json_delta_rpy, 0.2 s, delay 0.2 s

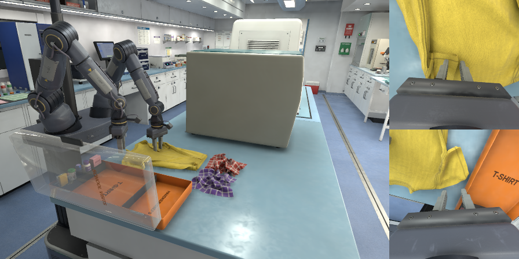R 383 -116 103, 0 0 -100, 42 -91 0, 35. L 443 105 26, -1 0 -100, -30 -96 0, 28. Base. Camera 1077 -946 579, -35 87 -34, 93 38 2

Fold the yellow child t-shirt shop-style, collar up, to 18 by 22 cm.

{"left": {"position": {"x": -0.4, "y": 0.2, "z": -0.5}}}
